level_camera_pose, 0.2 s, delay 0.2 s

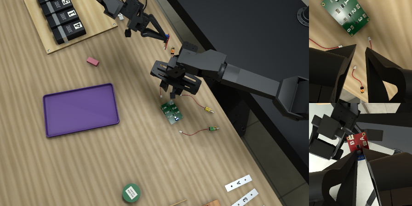R 49 643 432, 85 40 -35, 0 66 75, 9. L 80 816 341, -9 100 0, -91 -8 41, 16. Camera 1661, 3 94 34, 100 -4 0
R512661358585540465500566575009 L520704335491600500409492541016

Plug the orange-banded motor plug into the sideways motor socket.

R512660358585539465500567574000 L529707352491600502415492552016
